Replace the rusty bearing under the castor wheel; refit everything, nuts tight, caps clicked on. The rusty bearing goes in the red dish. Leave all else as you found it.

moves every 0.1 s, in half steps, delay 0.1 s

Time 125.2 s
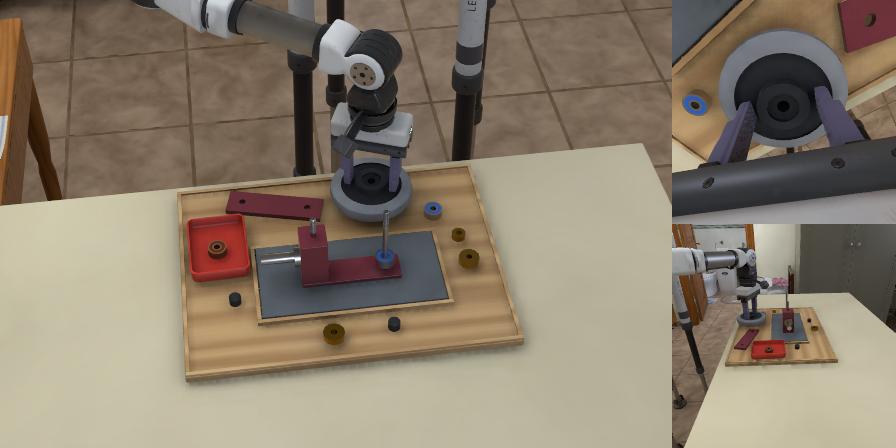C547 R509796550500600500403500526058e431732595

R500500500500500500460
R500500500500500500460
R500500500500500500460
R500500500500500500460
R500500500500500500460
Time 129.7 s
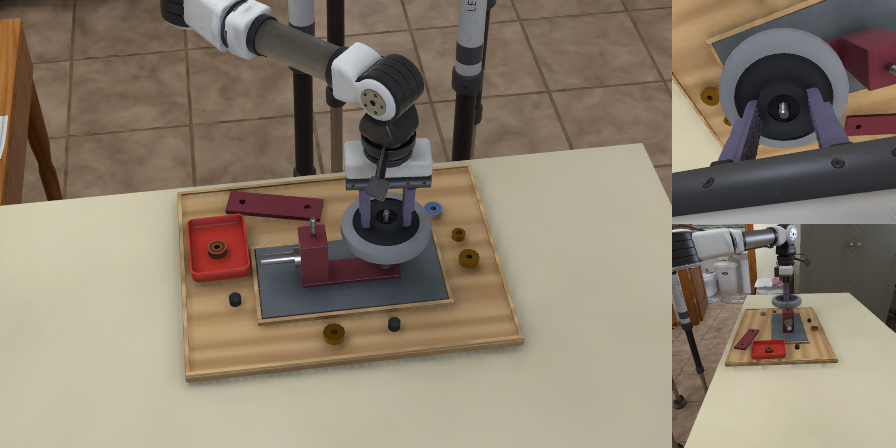C547 R514779512501600500400501496044e447726574

R500540500500482500500e497530497
R500528500500464500500
R500518500500448500500
R500514500500440500500
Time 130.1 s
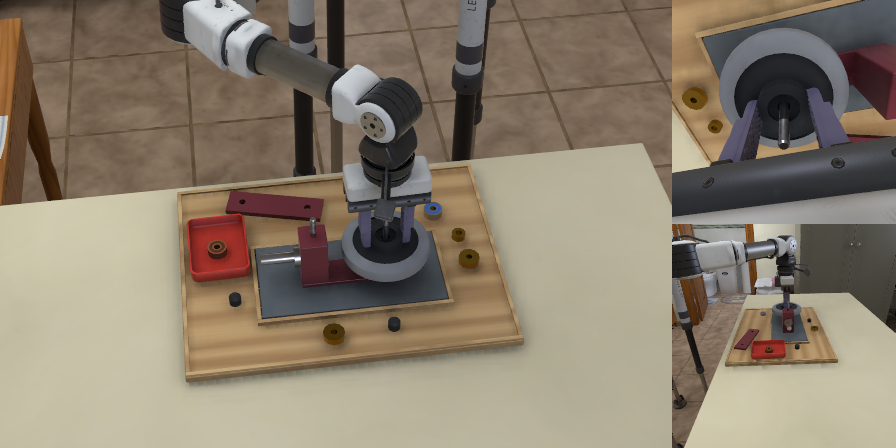C547 R514787512501600500402501480044e447732574

R500510500500434500500
R500512502500436500500
R500514502500458500500
R500514500500482500500
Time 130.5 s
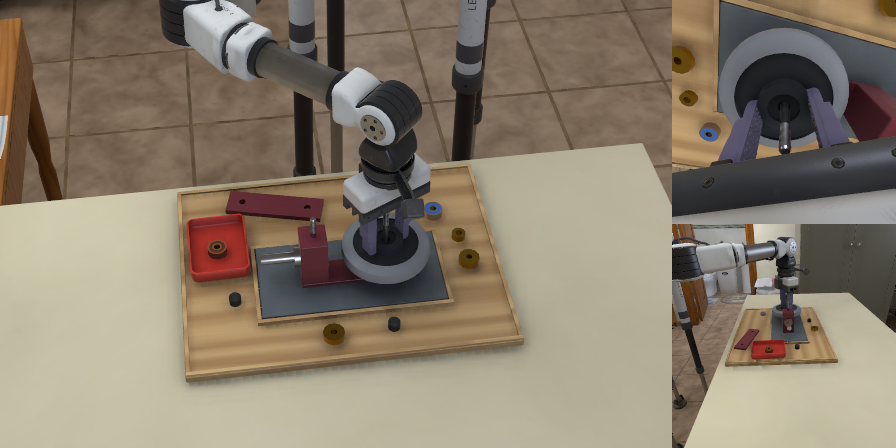C547 R514788512501600500419500441044e446734573

hold
hold
R500508500500500500514
R500502500
hold
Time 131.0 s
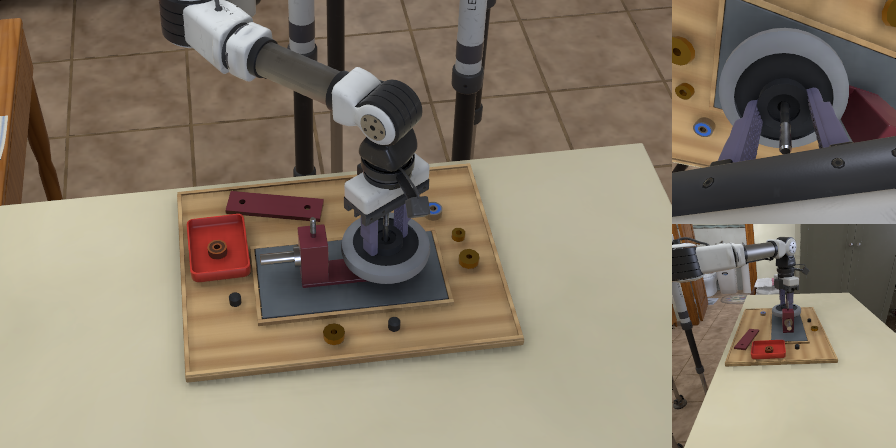C547 R514788512501600500422500438044e446734574

hold
hold
hold
hold
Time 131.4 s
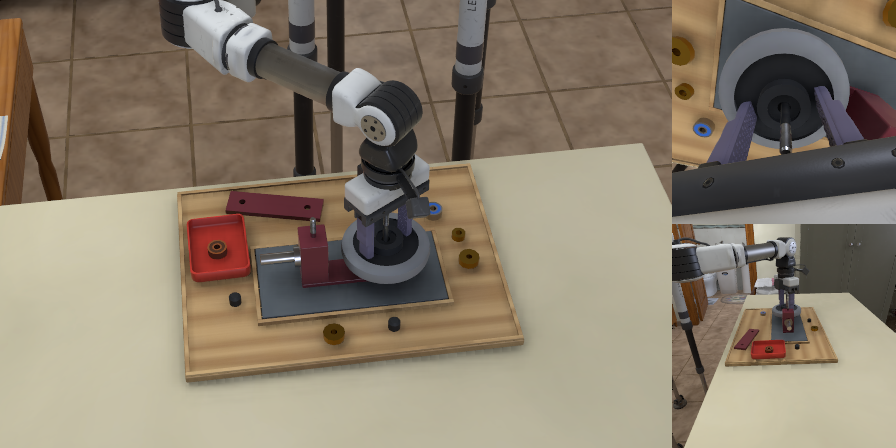C547 R514788512501600500422500438058e446734574

hold
R500480500
R500456500500500500484
R500418502500502500500
R506396507500504500500
R515404521500506500500
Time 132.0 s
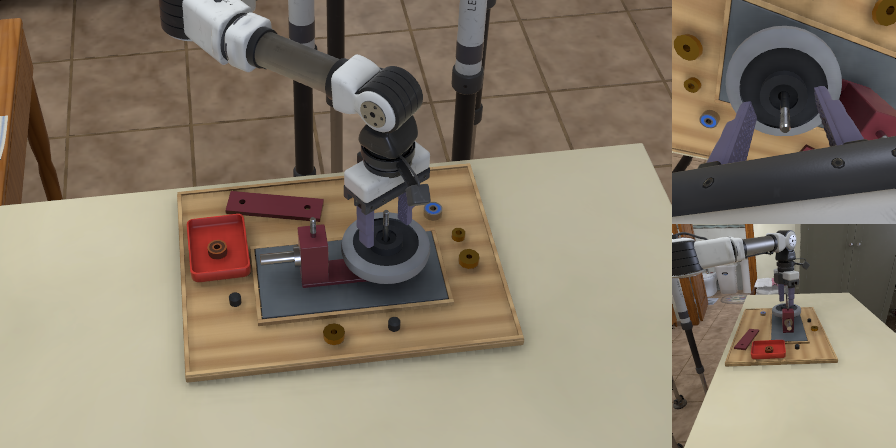C547 R514780513501600500421500438058e447729574

R526438539502508500500
R542492562502508500500
R552540580502508501500e493512504
R558578587500508500500e495532497
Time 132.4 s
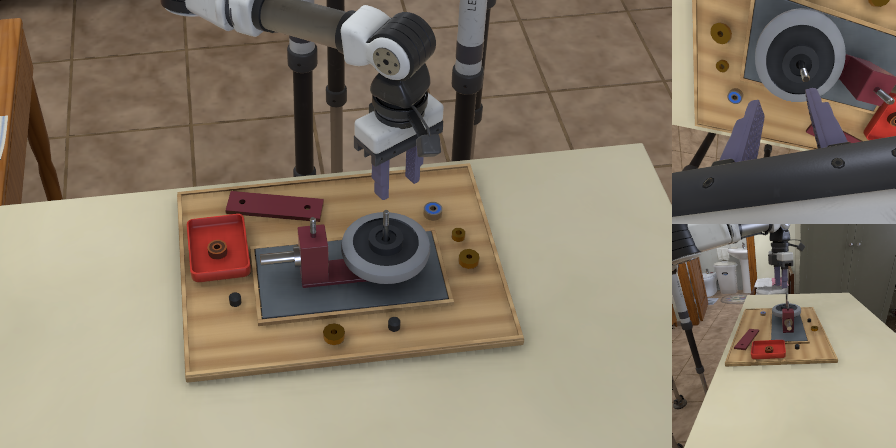C547 R518767520501600500418501442042e447722575

R555598583500508500500e496542493
R546606573502508500500
R539602561502506500500
R525580537500506498500
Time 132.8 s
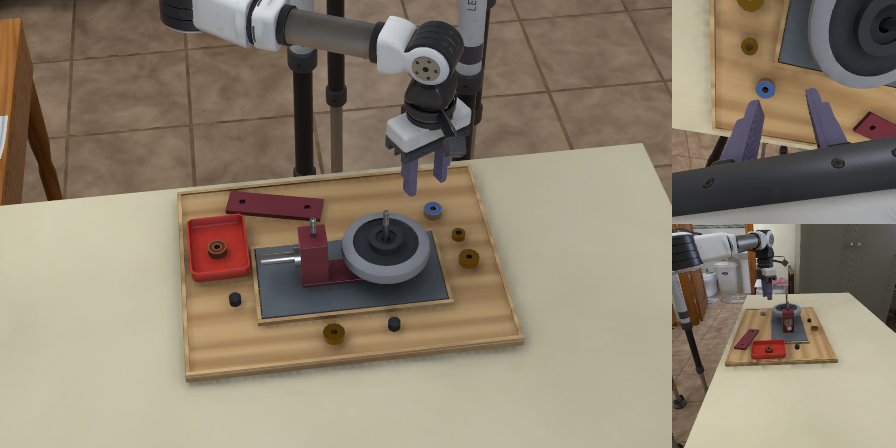C547 R529785536500600500415500447042e447729574

R513554520500504498500
R504526507
hold
R500502500
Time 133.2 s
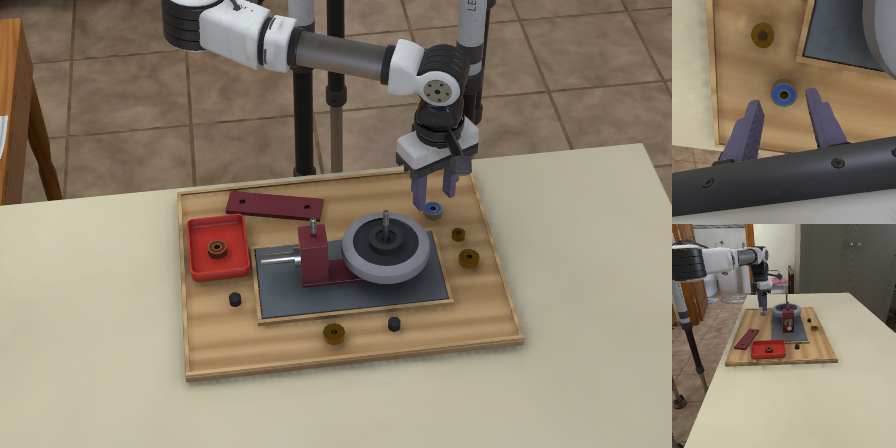C547 R533797541501600500414500449042e447734573

hold
hold
R498516499
R498532499
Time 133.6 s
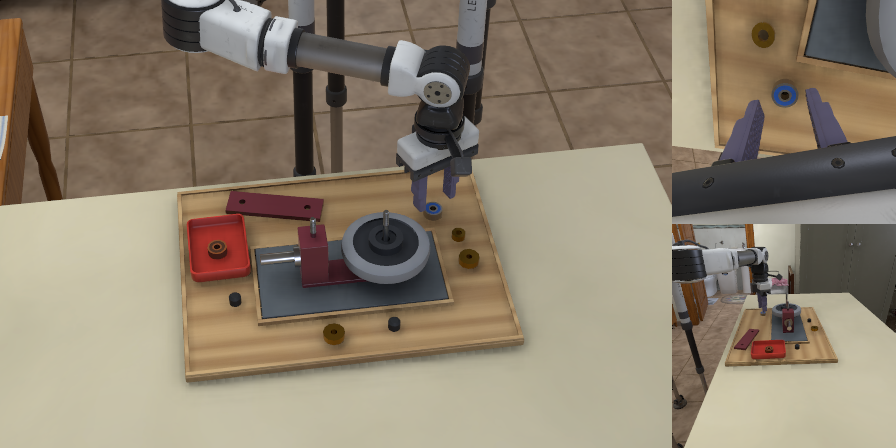C547 R533797542501600500414501449042e447735573

R498536500
R500526500
R500514500
hold
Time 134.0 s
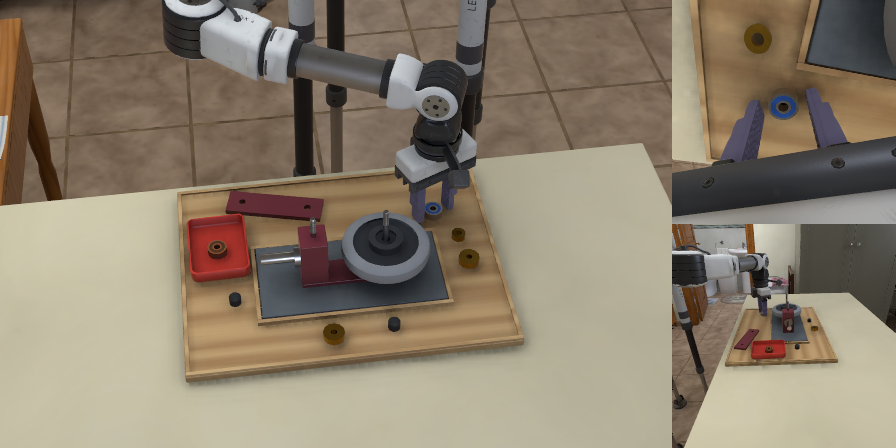C547 R532804541501600500414501449042e447737572

hold
R500500500500502500460
R500500500500502500460
R500500500500500500460
hold
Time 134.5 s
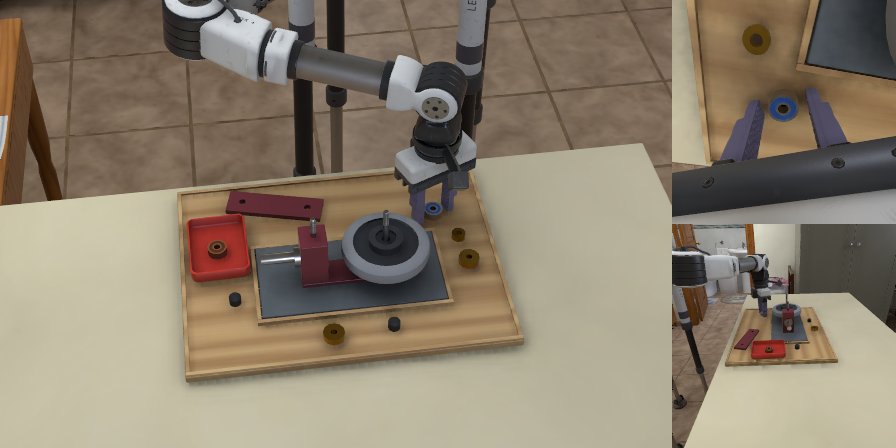C547 R532804541501600500413501450042e447738572

R500500500500500500469
hold
hold
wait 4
R500484500
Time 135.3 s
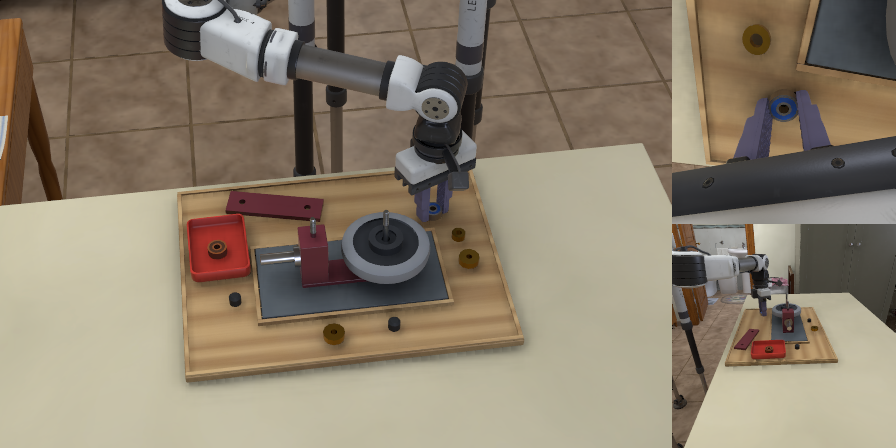C547 R532804541501600500413501450025e447738572

R500464498
R490438484500498500500
R479418466500494500500
R465402447500492500500
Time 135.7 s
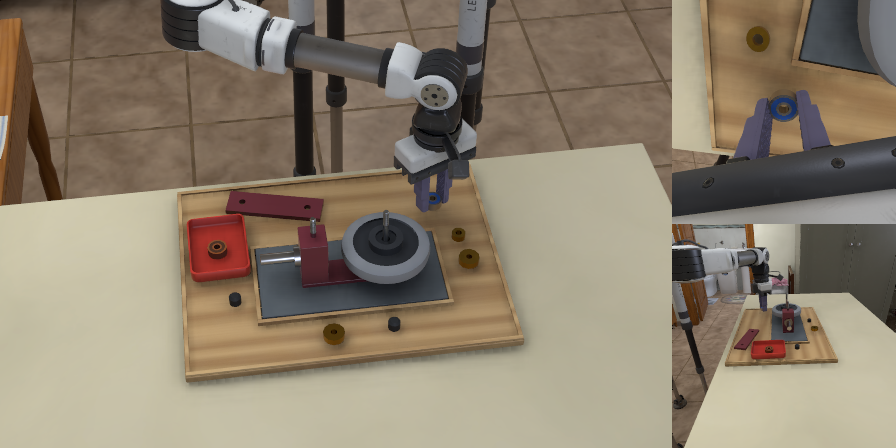C547 R531795539501600500414501449025e447734573

R457398434500492500500e496462511
R451398423500492502500e501466506
R448402422500490502500
R451410423500490502500
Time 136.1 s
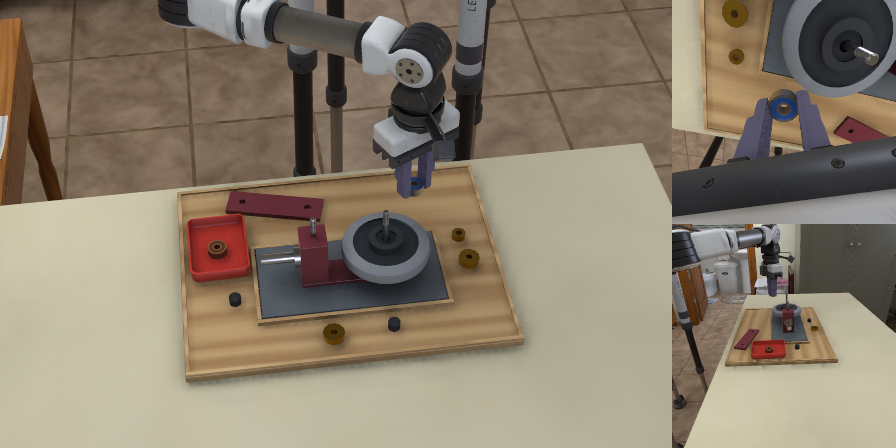C547 R522775526501600501417501444025e446727575

R455424431498490500500
R467450446498492500500
R477472464498494500500
R489490482
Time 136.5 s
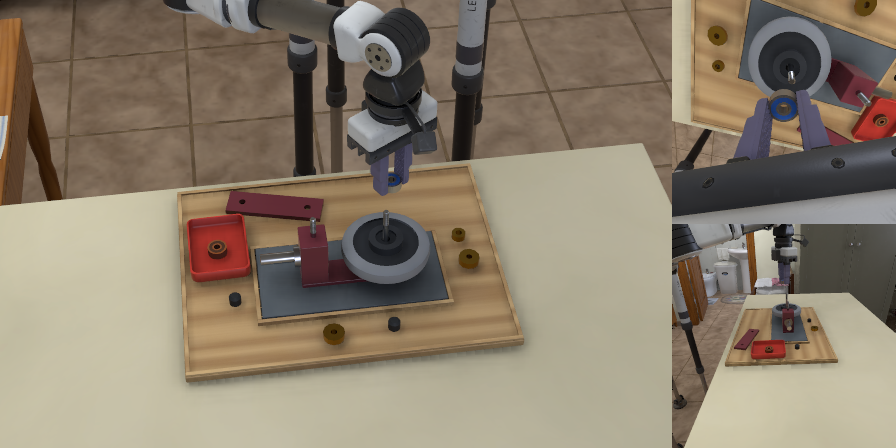C547 R514762514501600500421501439025e449721574

hold
hold
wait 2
R498518500
R498534500
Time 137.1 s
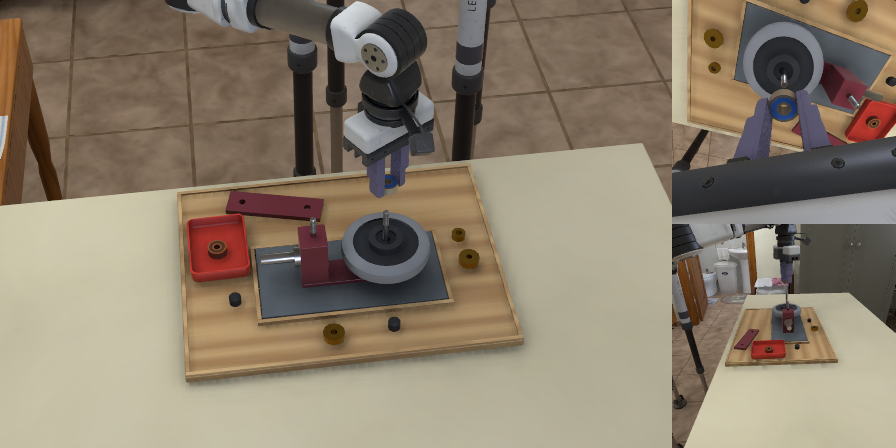C547 R513761512500600500421500438025e449720574

R500546500
R500542500
R500536502
R500530500500496500500
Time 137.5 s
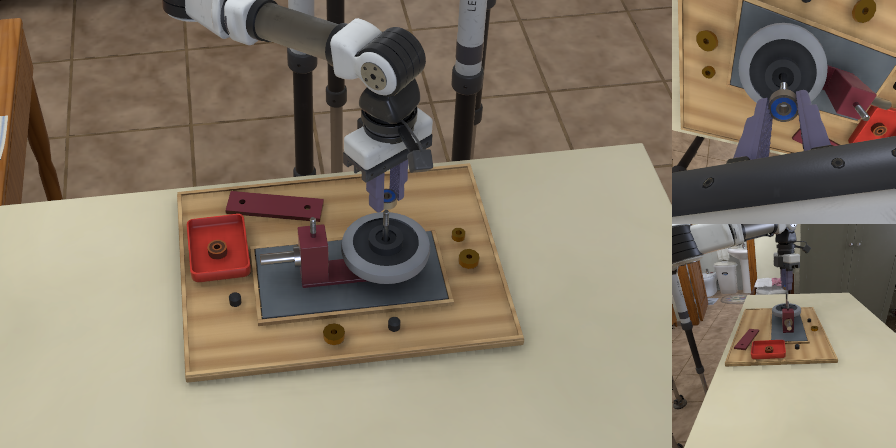C547 R513769512500600500421500438025e448724574

R500522500500482500500
R500518500500464500500
R500516502500438500500
R500518500502418500500
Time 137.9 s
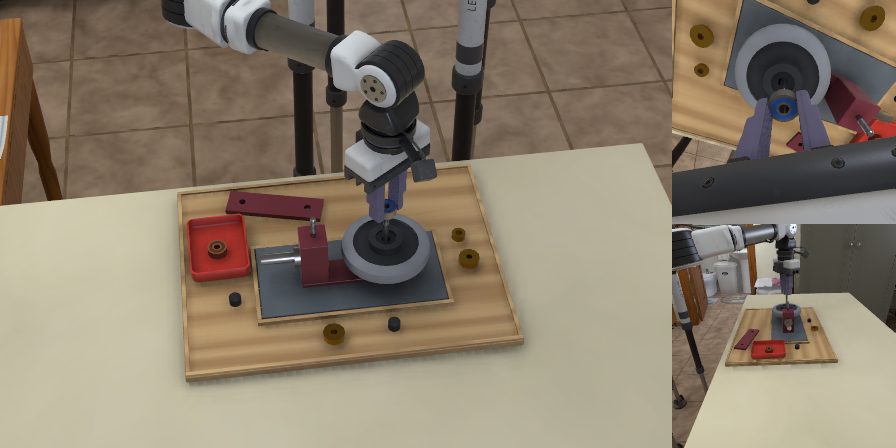C547 R513773512500600500429500429025e448726574

R500516500502408501500
R500514500502416501500
R500514502500444502500
R500512502
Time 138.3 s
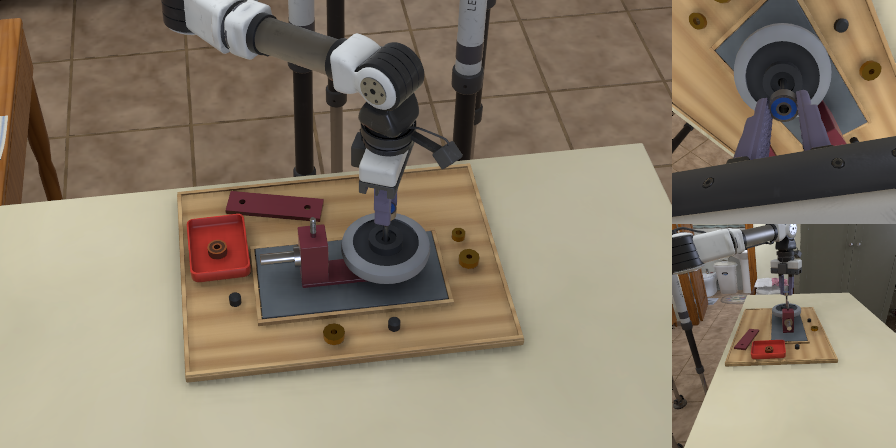C547 R513773512500600500478500402025e448729573

hold
hold
R500506500
R500502500502498500513
R500500500
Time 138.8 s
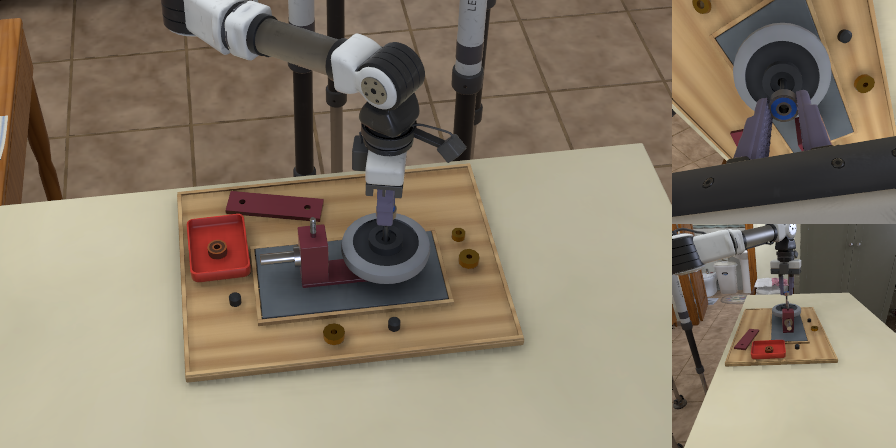C547 R513774512500600499488499401025e447729573

hold
hold
R500496500
R500482500
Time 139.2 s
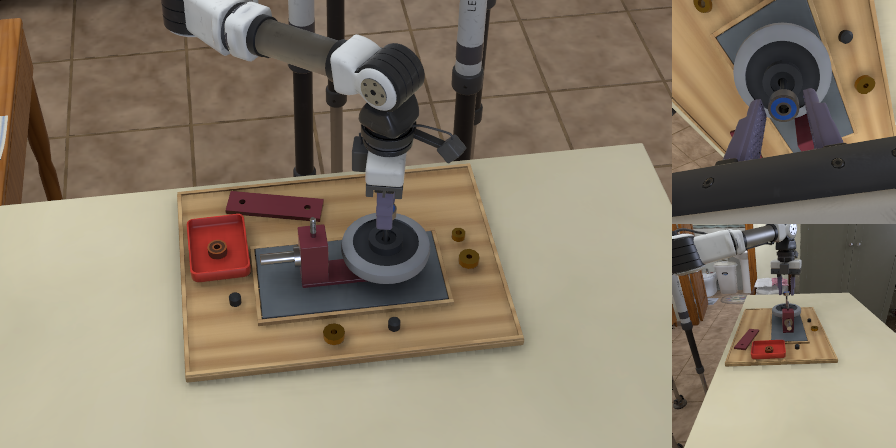C547 R513774512500600500489500401038e448729573

R500468502
R502474501
R500488500
hold
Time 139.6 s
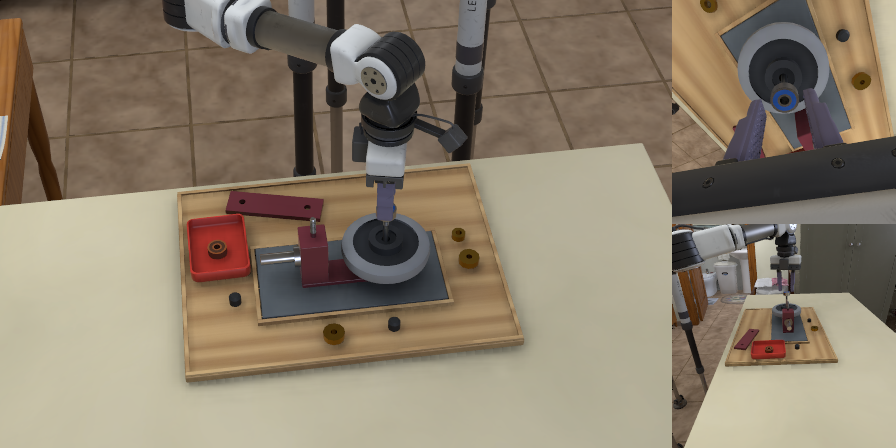C547 R513769513500600500489500401038e448727573

R500500500500500500475
hold
hold
hold
hold
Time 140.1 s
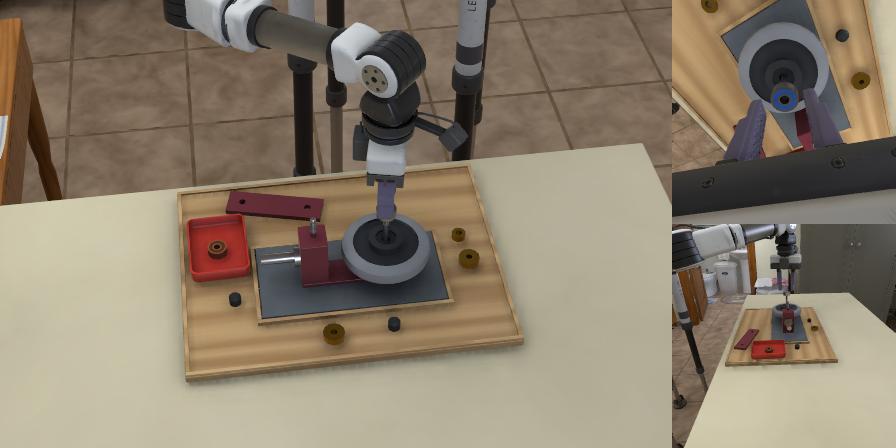C547 R513769512500600500489500401038e448726573

hold
hold
hold
R500502500
R500512500
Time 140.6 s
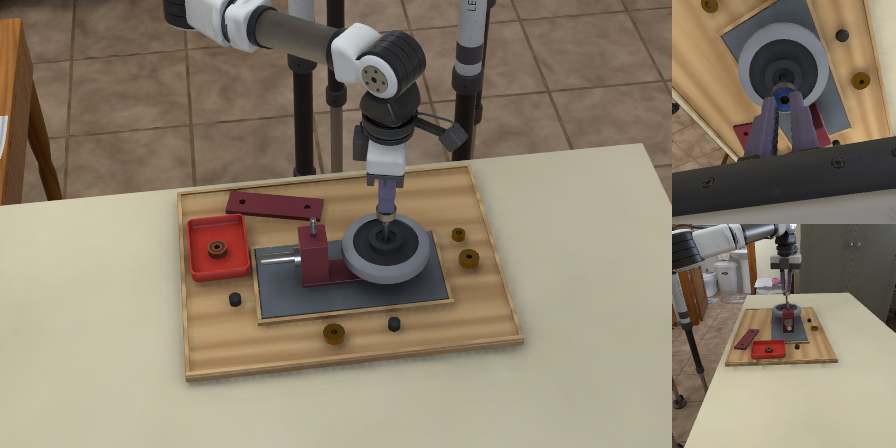C547 R513769512500600500489500401013e448727573

R500524500
R498542500e496528499
R498560500
R498584500
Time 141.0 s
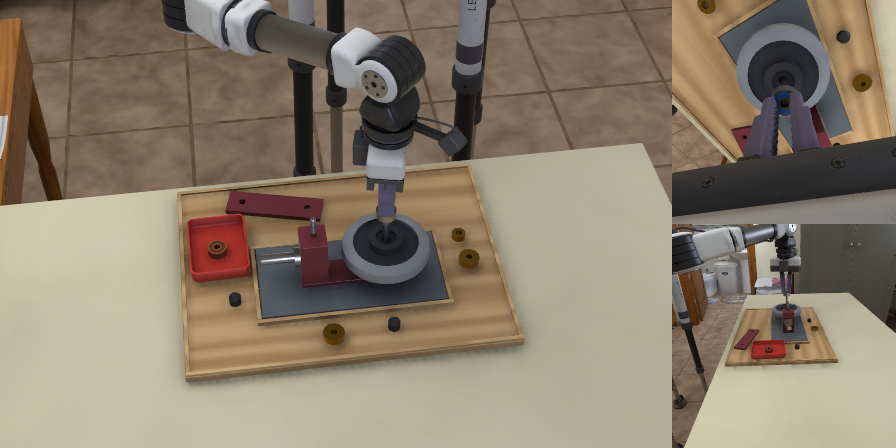C547 R514772513500600499489499401013e448728573

R500588500
R498570500
R498552500
R498534500
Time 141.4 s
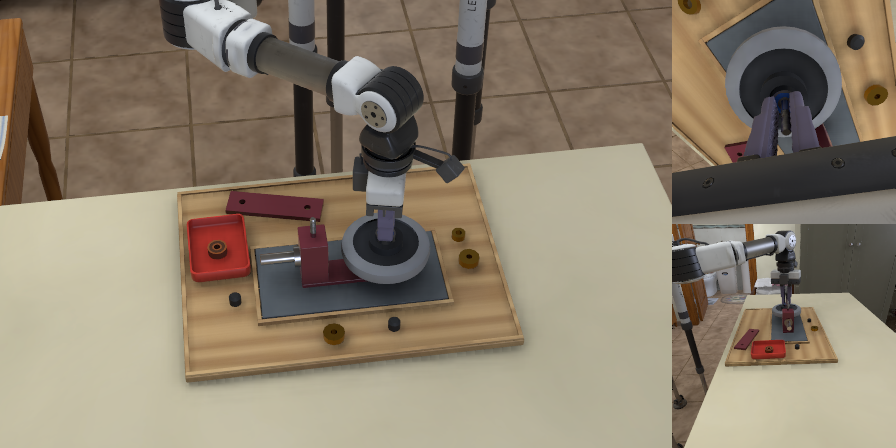C547 R514783512501600499489499401013e447734573

hold
hold
R500516500502500500521
R500500500
R500484500
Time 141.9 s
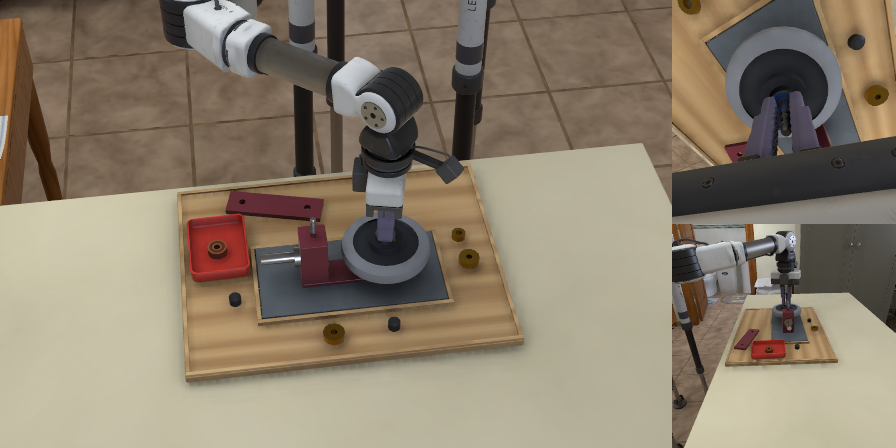C547 R514783512501600500488500401013e447735573

R500468500
R500454500
R502452501
R514452509500504500500
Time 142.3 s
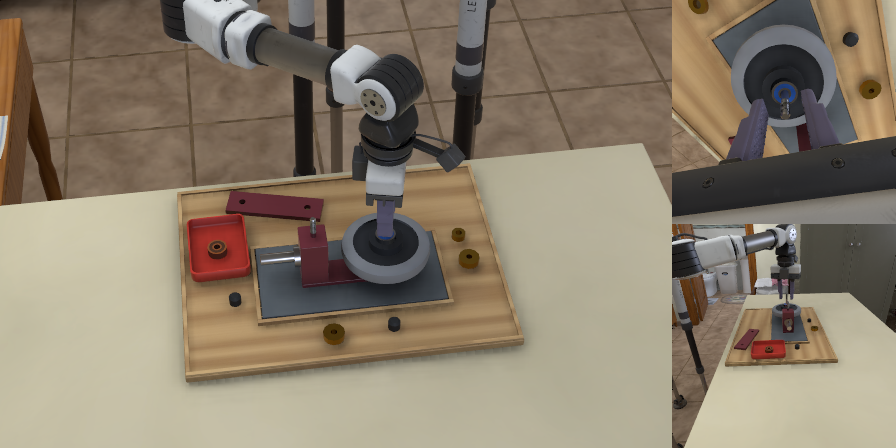C547 R514777512501600500489500401034e447732573

R531458519500506502500
R560488535500508500500
R582526548500508500500
R592564556502510500500
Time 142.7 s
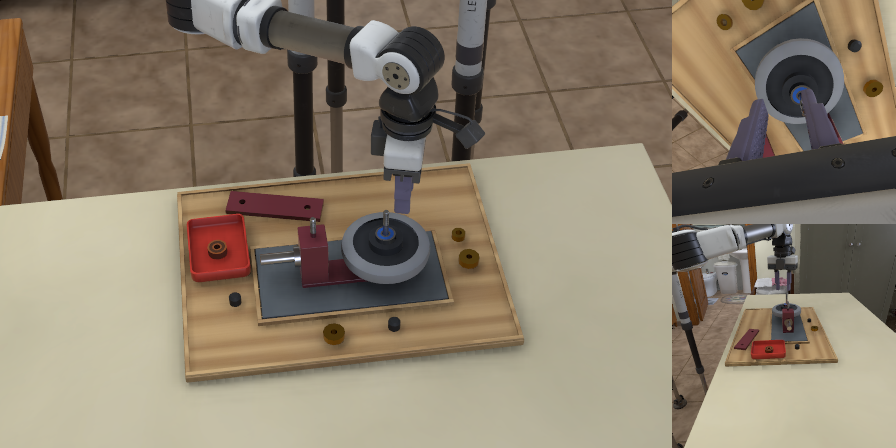C547 R522771517500600500484500401034e449727572

R587586555502510500500
R575598546500510498500e524548472
R558598537500508498500e521550476
R534578523500508500500e515542484
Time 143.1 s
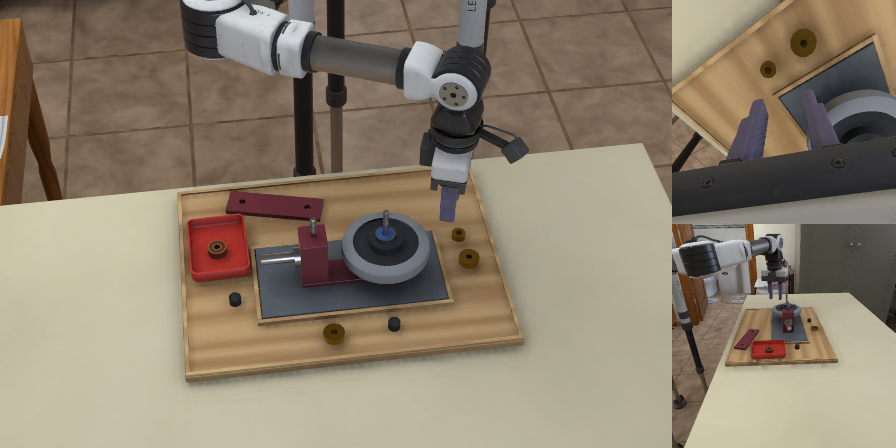C547 R538788527500600500478500403034e455733566

R515552511500506500500
R504526501
R500510500
hold
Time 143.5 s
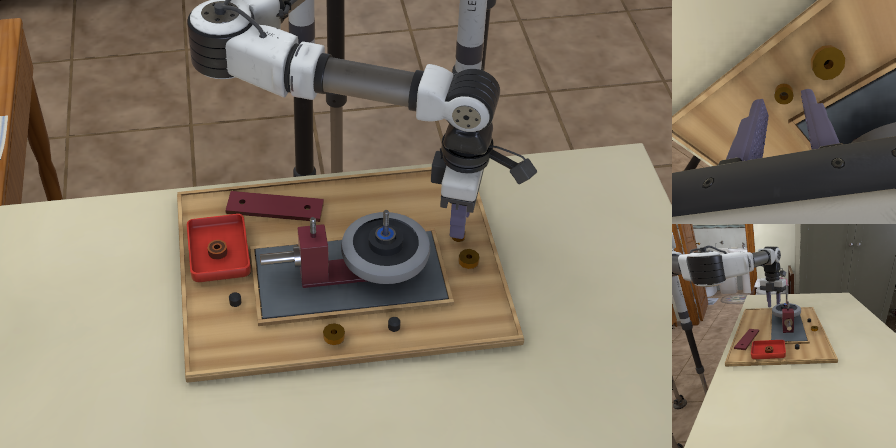C547 R541798529500600500474500403034e457739564

hold
R498514500
R498528500
R500532500
R500524500
